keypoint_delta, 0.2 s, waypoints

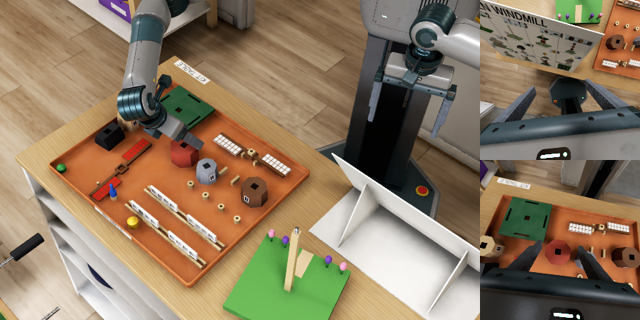R -139 1149 1051, 34 85 41, 77 0 -63, 92. L 366 939 899, 0 100 0, -93 0 36, 128. Base. Camera 2042, 0 77 64, 100 -1 0

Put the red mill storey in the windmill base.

R499508501499501500500501501 L500500500 B500500500
